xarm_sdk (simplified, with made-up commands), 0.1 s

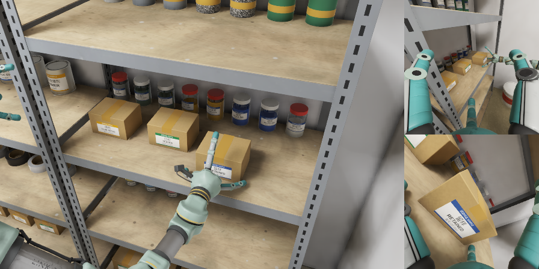R 619 -540 70, 100 3 -2, 4 -87 50, 142, tips 0 -109 127, 95 55 129, -94 54 130. L 435 4 303, 51 -86 -7, -76 -49 42, 142, tips 0 82 147, 71 -41 147, -71 -41 147. Camera -149 -773 780, 75 27 -60, 34 -94 0
right.set_servo_cartesian([618.9, -540.4, 69.6, 92.4, -60.0, 89.5])
right.set_gripper_position(850)
right.move_thumb(0.0, -109.4, 126.9)
right.move_index(94.9, 55.0, 129.0)
right.move_middle(-94.0, 54.2, 129.8)
left.set_servo_cartesian([434.9, 4.3, 302.8, 99.7, -64.7, 21.9])
left.set_gripper_position(850)
left.move_thumb(0.0, 82.0, 146.6)
left.move_index(71.1, -41.0, 146.5)
left.move_middle(-71.1, -41.0, 146.5)

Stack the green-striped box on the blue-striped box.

right.set_servo_cartesian([594.6, -500.8, 79.7, 92.3, -60.0, 89.7])
right.move_thumb(0.0, -109.6, 126.5)
right.move_index(95.3, 55.1, 128.1)
right.move_middle(-95.7, 55.1, 128.0)
left.set_servo_cartesian([434.2, 4.2, 303.0, 99.4, -64.7, 22.2])
